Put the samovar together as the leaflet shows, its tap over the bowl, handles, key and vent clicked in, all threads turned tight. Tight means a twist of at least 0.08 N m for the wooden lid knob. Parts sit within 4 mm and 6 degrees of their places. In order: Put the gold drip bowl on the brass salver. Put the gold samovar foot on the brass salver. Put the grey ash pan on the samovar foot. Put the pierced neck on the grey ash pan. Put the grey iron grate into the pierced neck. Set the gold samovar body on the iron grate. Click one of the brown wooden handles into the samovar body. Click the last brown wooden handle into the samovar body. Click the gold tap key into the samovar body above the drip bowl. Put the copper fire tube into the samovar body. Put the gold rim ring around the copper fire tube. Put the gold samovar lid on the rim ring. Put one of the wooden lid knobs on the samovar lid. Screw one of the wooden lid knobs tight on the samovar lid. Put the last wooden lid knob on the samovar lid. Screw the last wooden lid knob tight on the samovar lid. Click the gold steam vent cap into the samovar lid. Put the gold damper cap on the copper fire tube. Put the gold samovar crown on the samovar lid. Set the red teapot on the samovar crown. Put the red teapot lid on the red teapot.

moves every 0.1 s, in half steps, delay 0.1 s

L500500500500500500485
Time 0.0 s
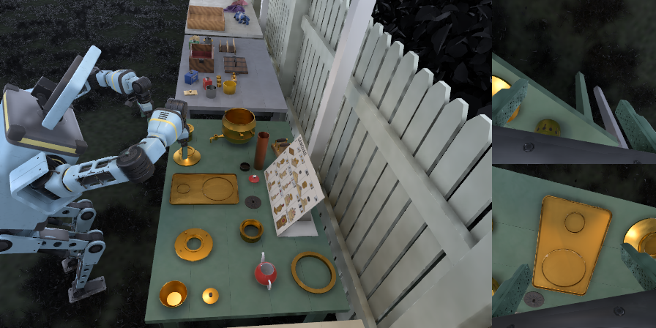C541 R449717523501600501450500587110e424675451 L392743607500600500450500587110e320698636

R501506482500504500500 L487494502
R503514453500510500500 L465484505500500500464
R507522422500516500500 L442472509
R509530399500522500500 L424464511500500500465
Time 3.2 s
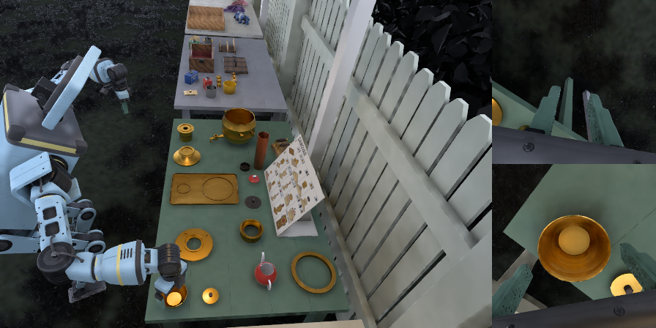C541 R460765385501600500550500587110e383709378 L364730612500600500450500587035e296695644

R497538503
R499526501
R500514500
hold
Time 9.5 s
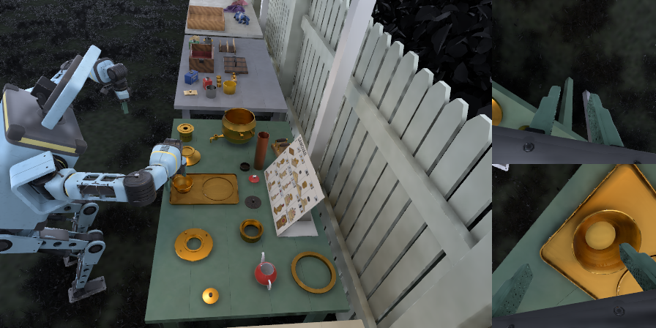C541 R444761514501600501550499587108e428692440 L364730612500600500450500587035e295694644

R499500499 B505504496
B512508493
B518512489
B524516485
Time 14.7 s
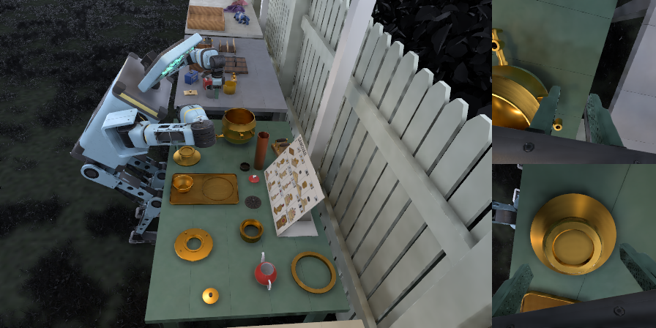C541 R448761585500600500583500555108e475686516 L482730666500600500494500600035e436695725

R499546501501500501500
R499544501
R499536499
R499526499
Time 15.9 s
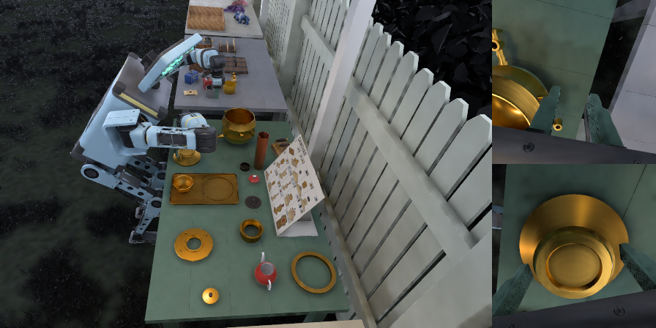C541 R447774585500600501583500555108e477696518 L482730666500600500494500600035e436695725

hold
R500500500500500500460
R500500500500500500490
R500500500500500500490
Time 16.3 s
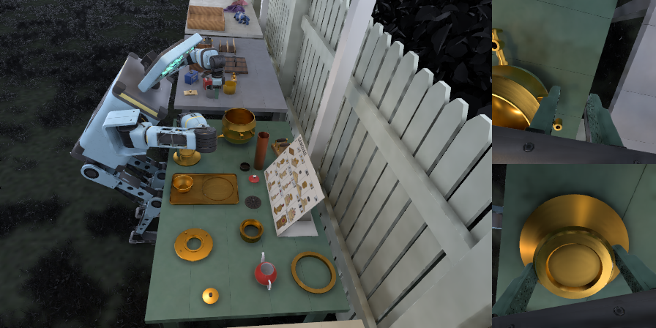C541 R447774585500600501583500555091e477696518 L482730666500600500494500600035e436695725

R504484496500500500490
R511456488e491462478
R529438467
R553438435
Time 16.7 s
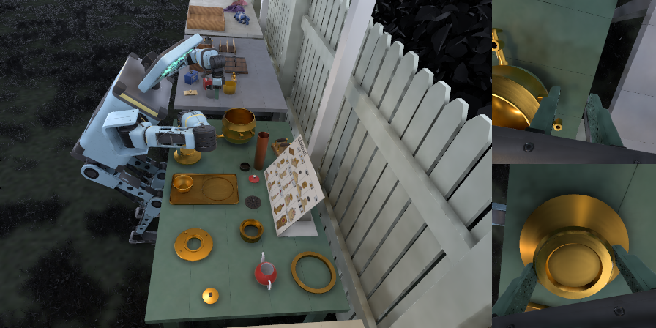C541 R449768583499600501583500555091e476692515 L482730666500600500494500600035e436695725

R571456413
R576474404e444498382
R577488403e440506394
R580492400e436510404
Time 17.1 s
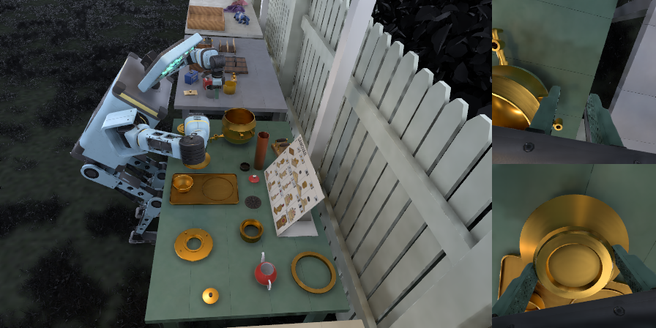C541 R464760564500600501583500555091e467688491 L482730665500600500494500600035e436695725

R579496398e438512420
R582494401e444510437
R577504403e453516451
R575514408e463518463
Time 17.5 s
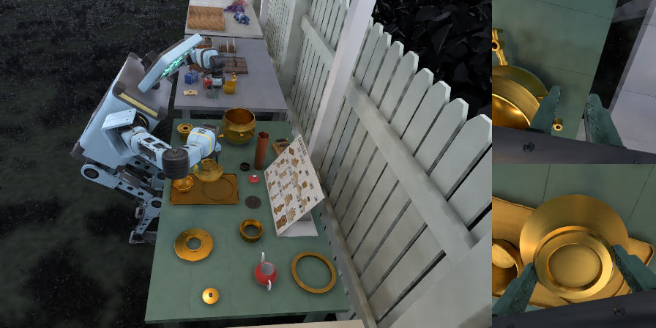C541 R482759542500600501583499555091e453691473 L482730666500600500494500600035e436695725

R560526424e477522475
R538536453e490520488
R519530480e500510497
R505514494
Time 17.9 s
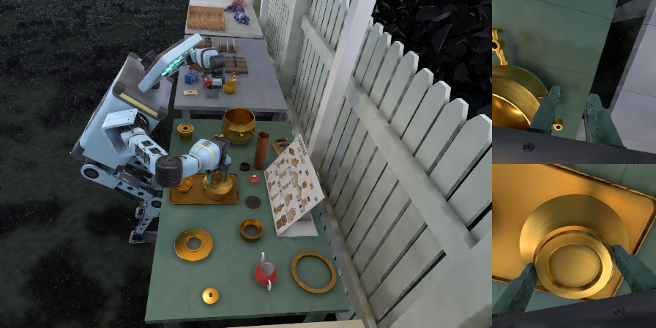C541 R493766527500600501583500555091e447695467 L482730666500600500494500600035e436695725

hold
hold
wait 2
R501510501
R501522501
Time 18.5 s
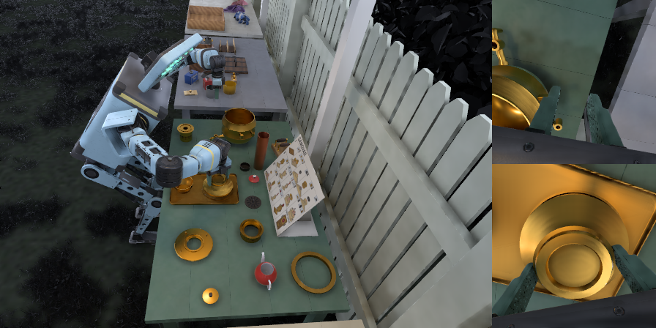C541 R493767527500600501583500555091e447696467 L482730666500600500494500600035e436695725

R500524500
R500518500
hold
hold
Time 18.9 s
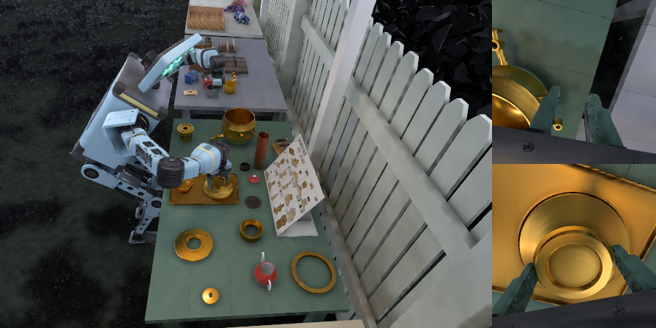C541 R493772527500600501583500555091e448698467 L482730666500600500494500600035e436695725

hold
R499502501500500500513
hold
hold
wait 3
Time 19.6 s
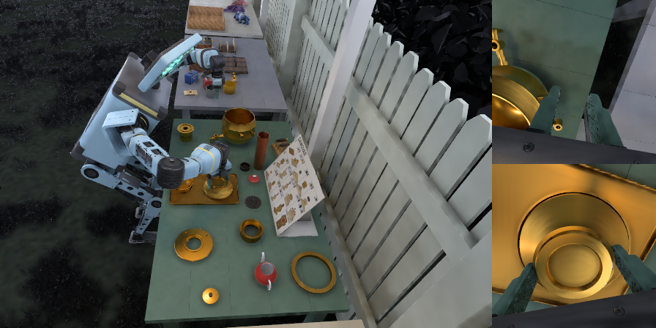C541 R493773527500600501583500555097e449698468 L482730666500600500494500600035e436695725

hold
hold
R501484499
R501454499
R513436521499500499497
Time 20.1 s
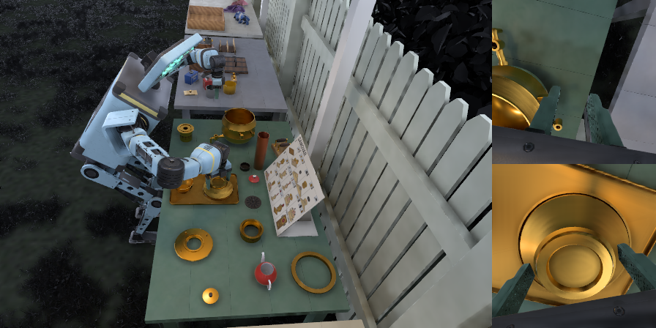C541 R493772527500600501583500555104e448698467 L482730666500600500494500600035e436695725

R536438553497496497500e544464547
R556460577490490493492e570462577
R565488588480484487500
R570508595478480482493
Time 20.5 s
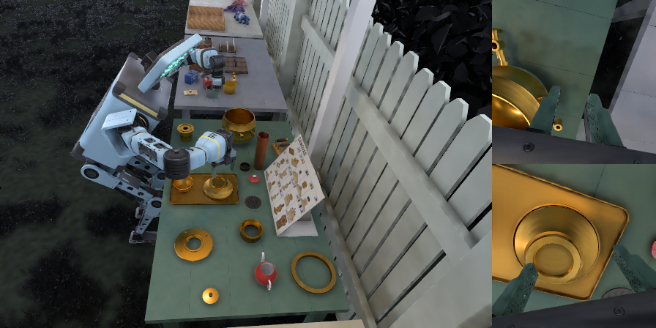C541 R500759537503600497581499558093e456691476 L482730666500600500494500600035e436695725

R570520595481480482500
R571522594482482484494
R568522591485484484500
R558520579488486486500e532508598
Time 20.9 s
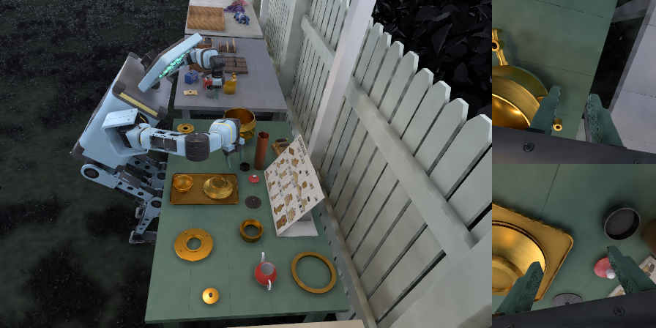C541 R516762558516597483572500569080e472690501 L482730666500600500494500600035e436695725

R543514559491490489500e519506576
R528508534494494492500e509502544
Re503502517
R503500503501500499497
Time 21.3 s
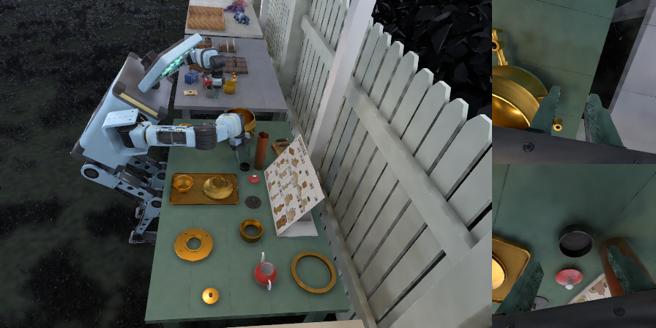C541 R526765571525594478567500575080e477692519 L482730666500600500494500600035e436695725

R500500500501500499500
hold
R501500499
hold
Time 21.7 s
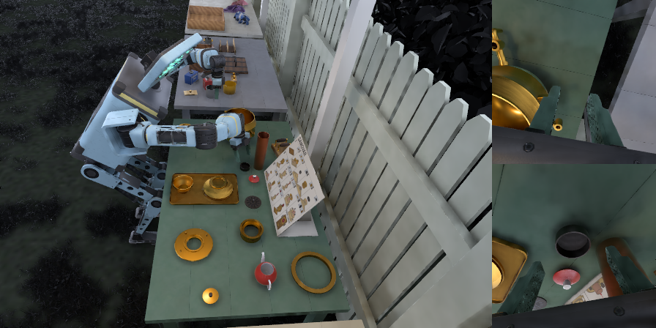C541 R526765571526594478566499575077e477692519 L482730666500600500494500600035e436695725

hold
hold
R507520493
R512540487
R512548487
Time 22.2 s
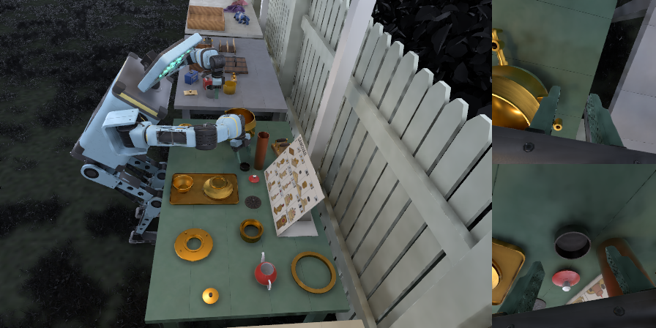C541 R527768570526594478566499575077e477693518 L482730666500600500494500600035e436695725

R510544490
R505536494
R501528499
R500516500
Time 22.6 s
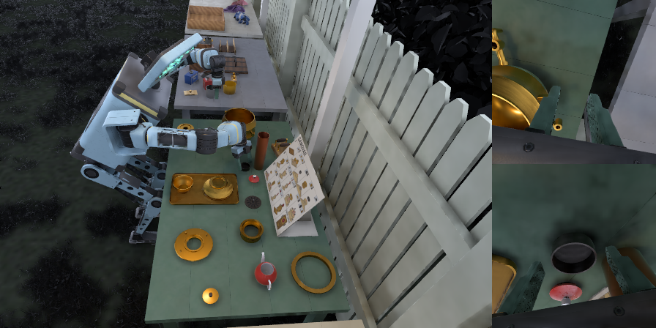C541 R529777568526594478566499575077e478699519 L482730666500600500494500600035e436695725

hold
hold
hold
R500498500500500500460
R500500500500500500460
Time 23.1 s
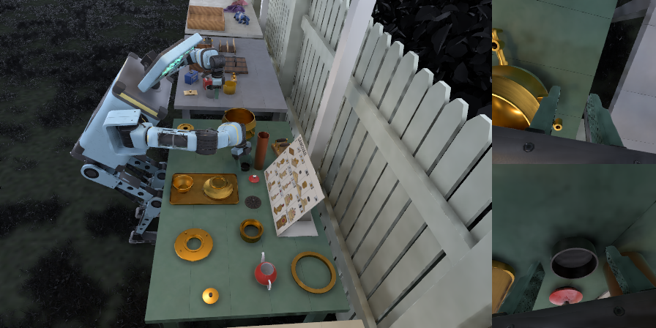C541 R529778568526594478566499575077e478700519 L482730666500600500494500600035e436695725

R500500500500500500460
R500500500500500500460
R500500500500500500490
R500500500500500500490
R497484497500500500490
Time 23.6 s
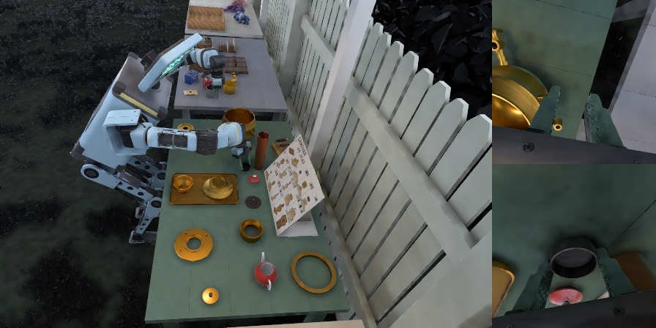C541 R529778568526594478566499575054e478700519 L482730666500600500494500600035e436695725

R493456490
R476436472
R454432446
R438440426
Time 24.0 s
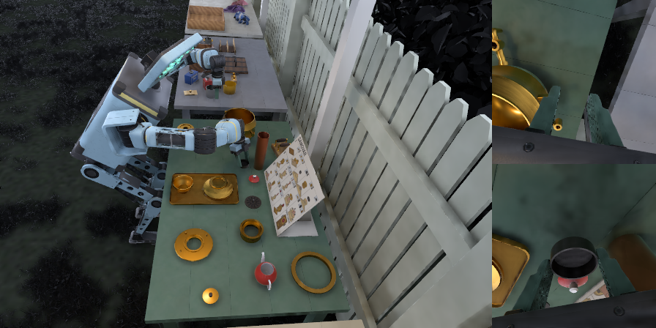C541 R525768564527594478566499575054e476695514 L482730666500600500494500600035e436695725

R429452415e454456402
R425464411
R423472409
R422480408
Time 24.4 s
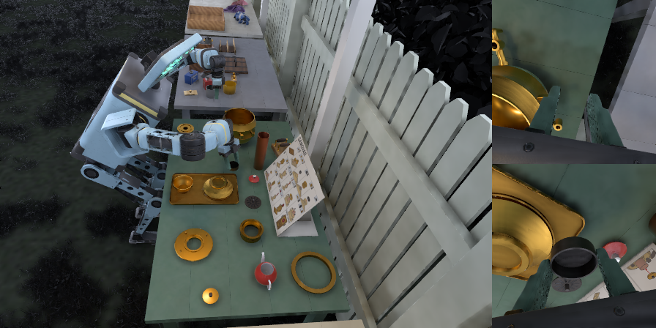C541 R509758546527594478566498575054e467686493 L482730666500600500494500600035e436695725

R423492409
R438510428
R460528455
R482528478
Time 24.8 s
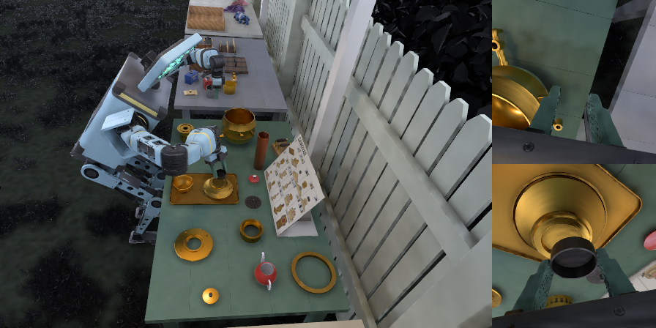C541 R495758529526594479566499575054e452687473 L482730665500600500494500600035e436695725

R494514492
R499504499
hold
hold
R500512500
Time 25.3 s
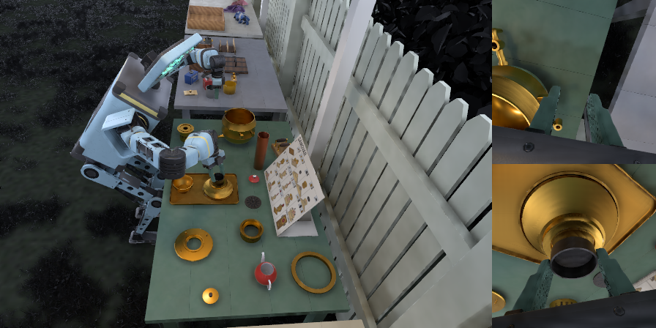C541 R493761527526594478566499575054e450689471 L482730666500600500494500600035e436695725

R500524500e506502505
R500526500
R500520500
R500512500
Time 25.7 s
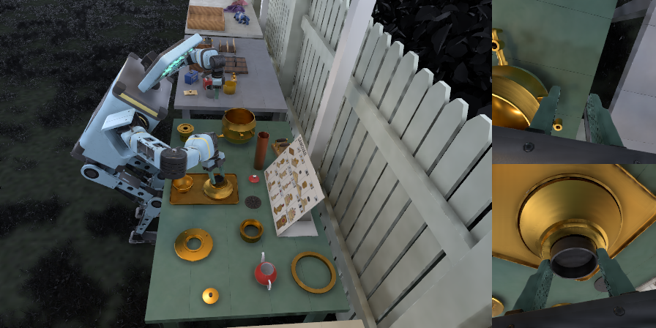C541 R493765527526594478566499575054e451690471 L482730666500600500494500600035e436695725

hold
hold
R500500500
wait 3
R500500500500500500514
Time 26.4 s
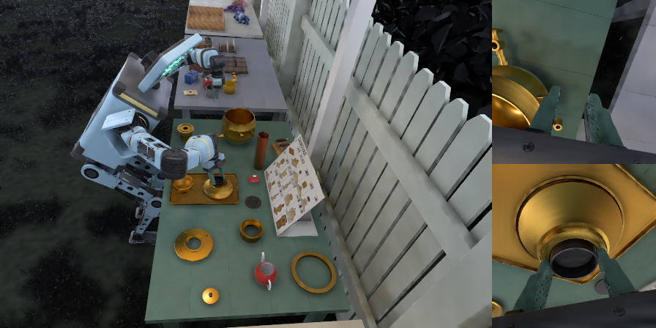C541 R493767527526594478566499575054e452691472 L482730666500600500494500600035e436695725

hold
hold
hold
R500490500
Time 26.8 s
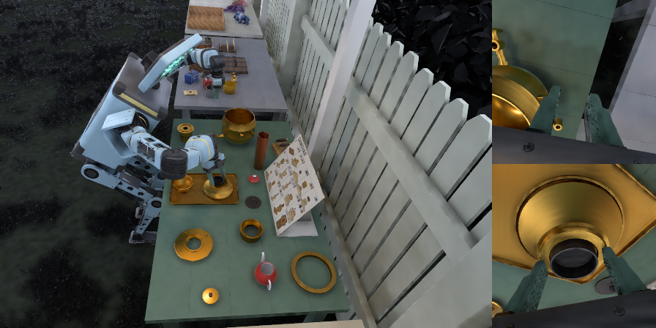C541 R493767527526594478566499575068e452691472 L482730666500600500494500600035e436695725

R501464496
R511444483
R530444451e462504467
R548458422503500503512
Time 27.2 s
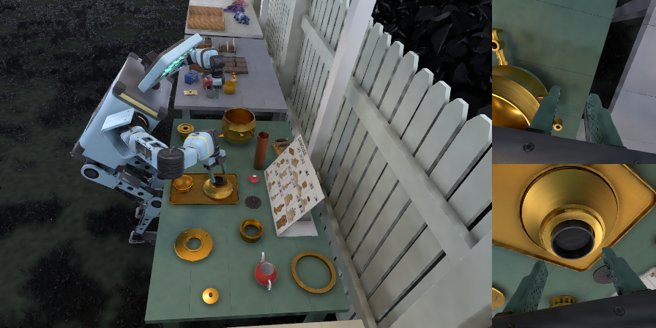C541 R495758524526594478566499575068e449688470 L482730666500600500494500600035e436695725

R554484408509500511500
R556500405515500516514
R558510406513500515500
R558514406510500512506
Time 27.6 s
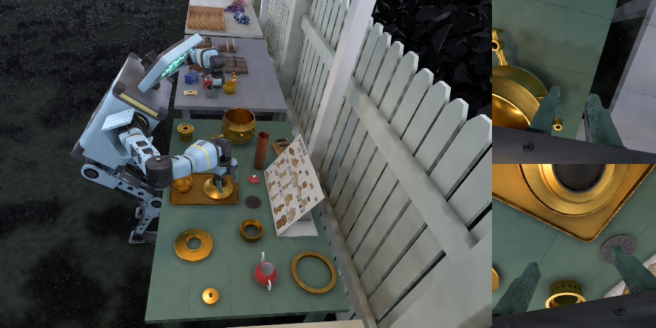C541 R507755504518597486567499575088e440693462 L482730666500600500494500600035e436695725

R558516403509500511500e507504504
R558516403509500511507
R558512406509500511500
R556514410509500508506
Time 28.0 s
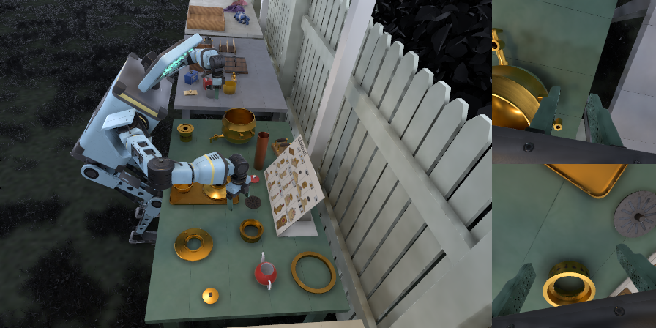C541 R519758482509599493567499574101e441694463 L482730666500600500494500600035e436695725

R550512421507500507500
R543510431504498507503
R536508444504498507500
R530508454503500506500
